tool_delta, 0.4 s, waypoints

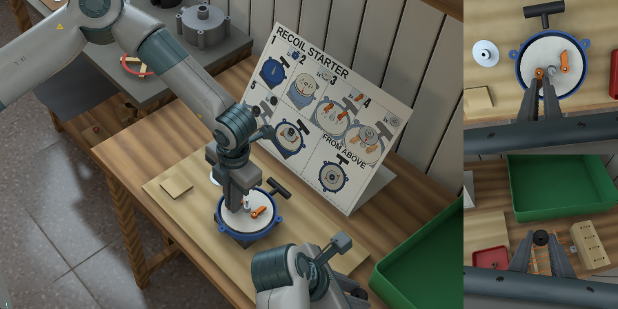R 227 905 431, 60 77 22, 34 0 -94, 29. L 5 1010 705, 0 100 0, 66 0 -75, 9. Base. Camera 1089, 0 76 65, 100 0 0

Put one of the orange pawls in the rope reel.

R500500500500500500492 L501500501499499500515 B500500500
